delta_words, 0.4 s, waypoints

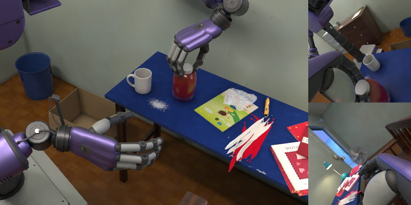R -18 924 875, 78 17 60, 61 0 -79, 139, tips 26 -1 218, 36 164 219, 7 165 219, -22 165 213, -48 167 187. L 167 958 1285, -3 100 -6, 99 4 11, 47, tips 27 -45 217, 38 -120 220, 7 -117 219, -22 -114 213, -48 -118 191. Camera 1132, 2 67 74, 100 -3 0

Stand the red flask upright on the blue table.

R right 0 tipaway 0 open 1t500499500i500500500m500500500r500500500l500501500 L right 2 down 2 away 4 tipaway 0 close 14t500492498i499506498m500502499l500500500
